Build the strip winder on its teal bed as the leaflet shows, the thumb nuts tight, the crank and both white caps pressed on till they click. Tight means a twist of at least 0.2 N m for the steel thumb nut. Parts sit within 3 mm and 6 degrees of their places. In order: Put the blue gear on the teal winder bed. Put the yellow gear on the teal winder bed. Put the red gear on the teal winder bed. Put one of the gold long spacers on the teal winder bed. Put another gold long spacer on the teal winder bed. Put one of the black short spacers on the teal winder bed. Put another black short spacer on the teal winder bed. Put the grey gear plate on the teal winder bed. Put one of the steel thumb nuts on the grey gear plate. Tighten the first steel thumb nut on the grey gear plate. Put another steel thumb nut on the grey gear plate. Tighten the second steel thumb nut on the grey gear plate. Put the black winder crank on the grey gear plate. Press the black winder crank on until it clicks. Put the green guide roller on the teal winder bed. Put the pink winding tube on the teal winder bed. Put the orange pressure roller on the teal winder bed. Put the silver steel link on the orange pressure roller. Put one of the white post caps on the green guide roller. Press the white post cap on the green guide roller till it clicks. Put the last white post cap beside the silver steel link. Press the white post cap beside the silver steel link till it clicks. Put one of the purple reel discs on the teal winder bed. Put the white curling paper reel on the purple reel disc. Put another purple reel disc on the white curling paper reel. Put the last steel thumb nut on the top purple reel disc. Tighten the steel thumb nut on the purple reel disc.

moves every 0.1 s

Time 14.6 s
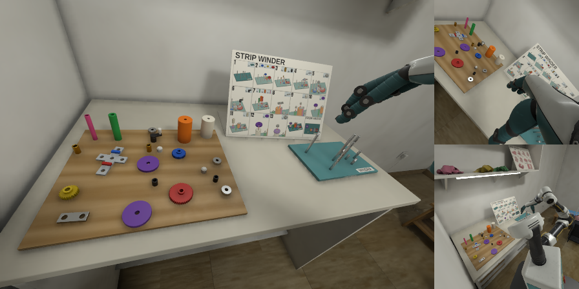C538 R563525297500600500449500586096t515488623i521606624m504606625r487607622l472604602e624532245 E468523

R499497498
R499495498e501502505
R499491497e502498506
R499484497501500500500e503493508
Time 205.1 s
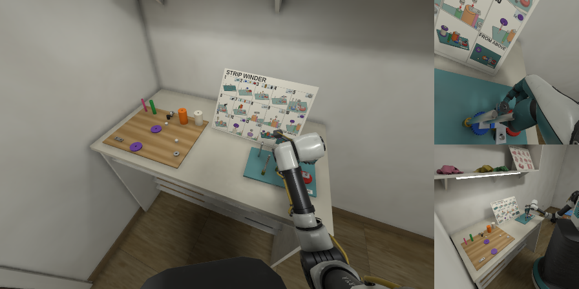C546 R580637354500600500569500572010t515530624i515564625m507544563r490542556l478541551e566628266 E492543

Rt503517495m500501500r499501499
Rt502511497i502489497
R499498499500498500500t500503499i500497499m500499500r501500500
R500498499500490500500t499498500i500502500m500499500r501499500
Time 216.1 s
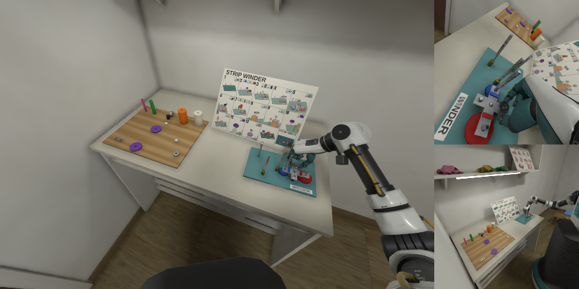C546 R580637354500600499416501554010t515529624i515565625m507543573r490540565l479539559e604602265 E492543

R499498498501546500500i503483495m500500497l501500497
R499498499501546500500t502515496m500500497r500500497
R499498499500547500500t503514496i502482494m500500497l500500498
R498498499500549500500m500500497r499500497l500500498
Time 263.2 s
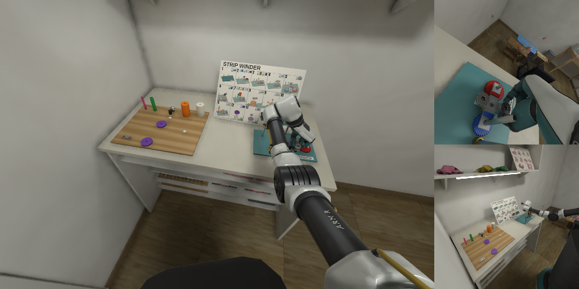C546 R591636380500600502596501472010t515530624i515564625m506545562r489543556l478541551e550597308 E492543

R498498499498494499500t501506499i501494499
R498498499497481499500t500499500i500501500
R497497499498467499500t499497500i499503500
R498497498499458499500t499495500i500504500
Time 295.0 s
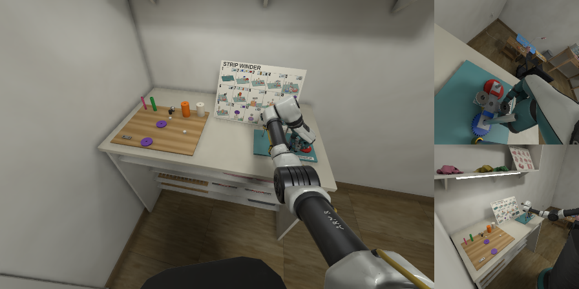C546 R591637379500600500596500471011t515529624i515564625m506544563r490542556l478541551e550598307 E492543

R499497500500493500500t500499500i500501500r500499500l500499501
R499496500500479500500t500497500i500503500
R499495499500465500500t500496500i500503500
R499495498500456500500t500497500
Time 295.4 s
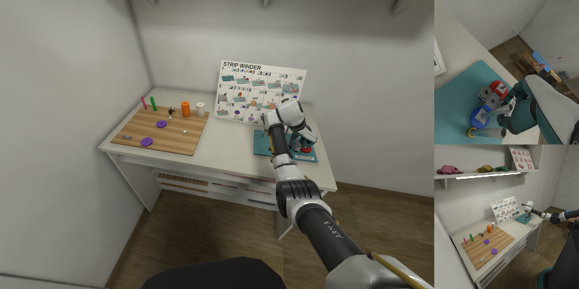C546 R591637380500600500600500507016t514525624i515567626m506543564r490541557l478540552e552605301 E492543

R499497498500451500500t500499500
R500498498500445500500i500501500m500500504r500500503l501500502
R500498499500444500500m500500506r500499504
R500498499501443500500t501500500m500500506r500500506l501499505
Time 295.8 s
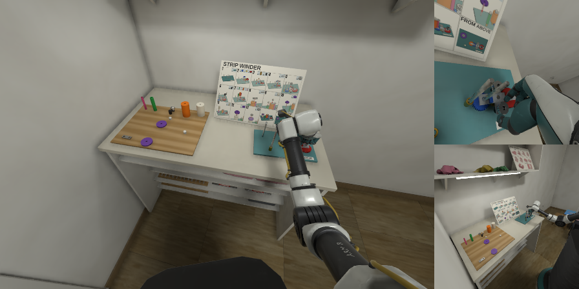C546 R591636380500600499566500575016t514525624i515569626m506543569r490540560l479540554e563616288 E492543

R499498499501443501500m500500503r500500505
R499499499500445501500m500500502l500500504
R499500499500446501500m500500502r500500502l500500502
R499501499501453501500m500500502r500500502l500500502
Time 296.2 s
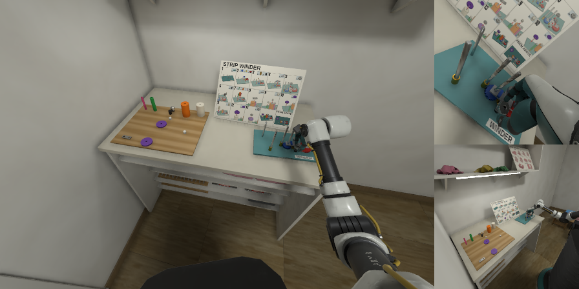C546 R590637380501600499494501600016t515525624i515569626m506543572r490540564l479539559e581613280 E492543

R500499499501473501500m500500502
Rm500500502
R499498499500499501500m500501502
hold
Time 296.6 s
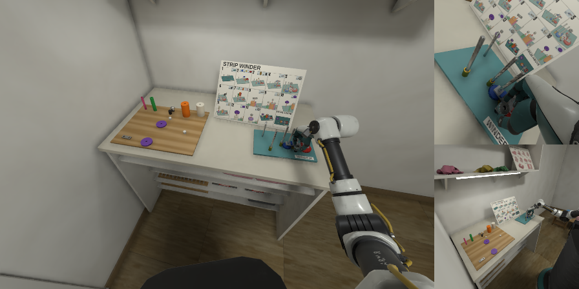C546 R590637380500600500479500598016t515525624i515569626m507543573r490540566l479539560e586610280 E492543

hold
R500499499500501501500t500504501i500494500
R500499499500502500500
R499498499500503500500t500504500i500494500
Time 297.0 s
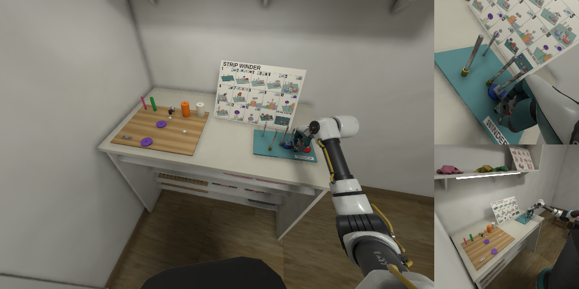C546 R591637380500600500480500598013t515527625i515565626m507543574r490540566l479539560e586610280 E492543

R499498499500506500500t500502499i500497499
R499499499500523500500t500508498i501491498m500500499r500500499l500500499
R499499498500542500500t501515496i502485495m500500497r500500497l501500497
R498499498500553500500t502519495i503482494
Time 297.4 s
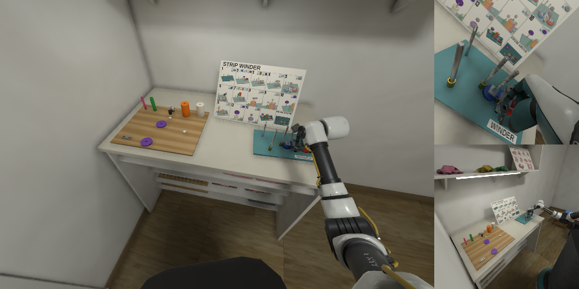C546 R591637380499600500520500598010t513529624i515564626m507544572r490540564l479539558e580614280 E492543

R498498499500556500500t504518495m500500497r500500497
R498498499499558499500i503482494m500500497r500500497l501500497
R498498499499558499500t505518495m500500497
R498498500500558499500m500500497r500500497
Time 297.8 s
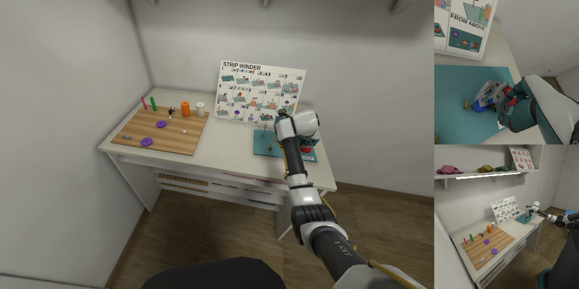C546 R591638380499600500585501552010t513529624i515563625m507544569r491540560l480539555e562616289 E492543

R498498500500557499500m500500497r500500497l500500498
R498498500499552499500
R498498499499548499500i503483494m500500497r499501498l500501498
R499497499500538499500
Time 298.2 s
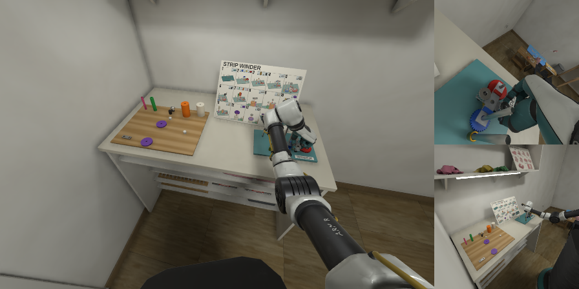C546 R591638380500600500599500483010t513529624i515563625m507544565r490540558l479540552e552603303 E492543

R498497499500522500500t505518494m500500497l500501499
Rm500501498r500501499l500501499
R499498499500501500500
hold
R499497499500499500500t503511497i501489497
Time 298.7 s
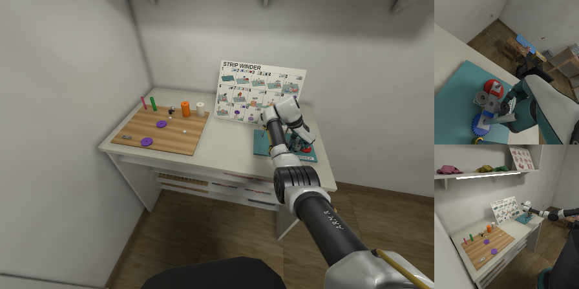C546 R591638379500600500596500471010t514529624i516563625m507545563r490541557l479541551e550598308 E492543

R499497500500497500500t500502500i500498500
R499497500500491500500t500498500i500502500
R499496499500476500500t500496500i500504500
R499495499500464500500
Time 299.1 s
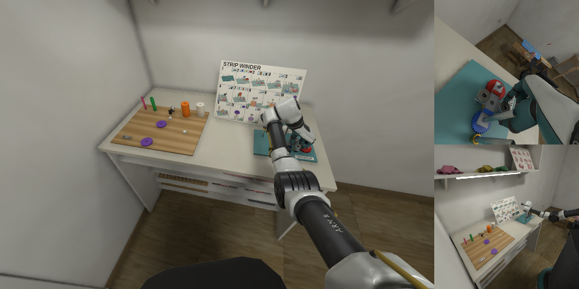C546 R591637380500600501599500487014t514527624i515567626m507545563r490541557l479541551e551602304 E492543

R500496498500455500500
R500496499500449500500i500501500m500499504r500499502l500499502
R500498498500445500500t501500500m500498507r500499506l500498505
R499498499501443500500m500498508
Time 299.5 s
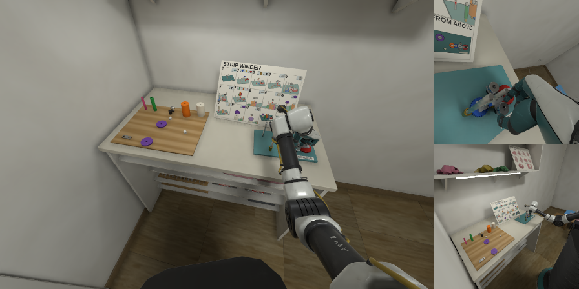C546 R591636380500600500583500555017t514525624i515569626m507544567r490540559l478540553e561615290 E492543

R499498499501444500500t501500500m499500506
R499498499500443501500m499500502r500500502l501500502
R499499499500445501500m500500502r500500502
R499500499501446501500m500500502r500500502l501500502
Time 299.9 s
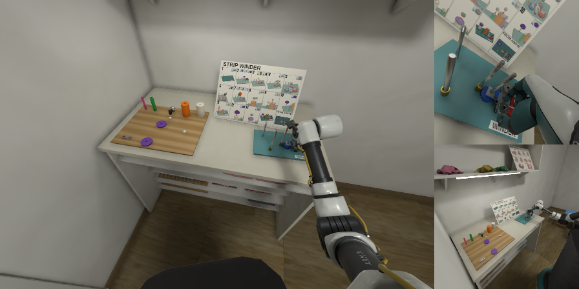C546 R591637380500600499518501598016t515525624i515569626m506543572r490540563l479539557e579615281 E492543

R499501499501458501500r500500502l500500502
R500499499501478501500r500500502
Rm500501501
hold
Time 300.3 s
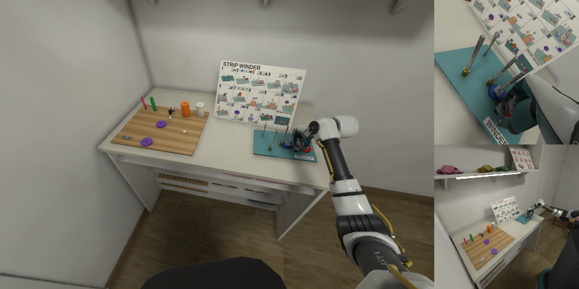C546 R590637380500600500479500598016t515525624i515569626m506543574r490540566l479539559e586610280 E492543

hold
Rt500504500i500494499
R500499499499502500500
R499499499499503500500t500504500i500494500
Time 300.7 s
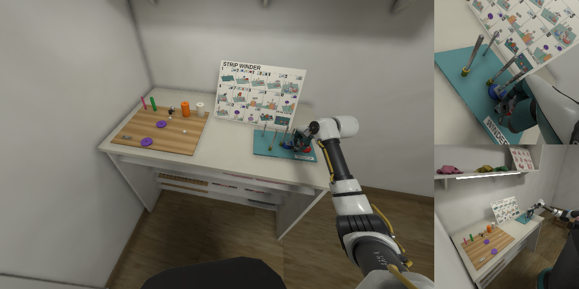C546 R591637380500600500481500598012t515527624i515565625m506544574r490540566l479539559e586610280 E492543

R499498499500506500500t500499500i499500500
R499498499500523500500t501506498i501494498m500500499r500500499
R499499499500542500500t502513497i502488496m500500497r500500497l500500498
R498499499500553500500t502517496i503484495l501500497
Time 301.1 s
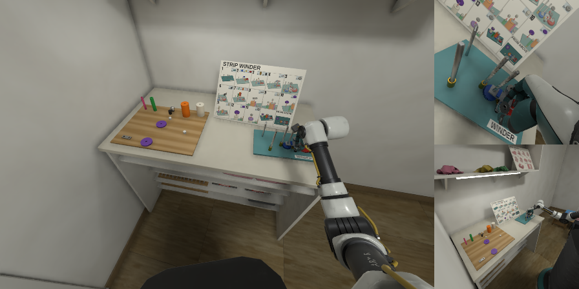C546 R591638380499600500521500598011t514529624i516564625m506544572r490540564l479539558e580614280 E492543

R498498499500556500500t502516496m500500497r500500497
R499498499500558499500i502484495m500500497r500500497l501501497
R499498499499557499500m500500497r500500497
R499498499499558499500t504516495m500500497r500500497l500500498
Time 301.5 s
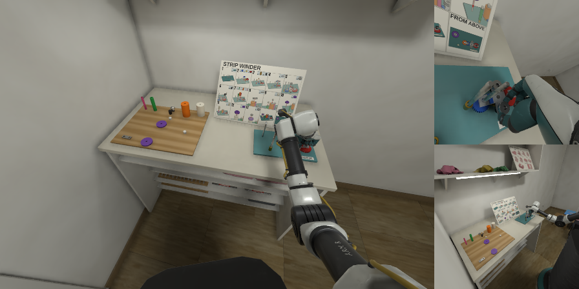C546 R591638380498600500585501552010t514529624i516564625m507544569r490540561l479540555e562616289 E492543

R499498500500556499500m500500497r500500497l500500498
R498498499500552499500
R498498499499547499500m500500497r500501498l500501498
R499497499499539499500
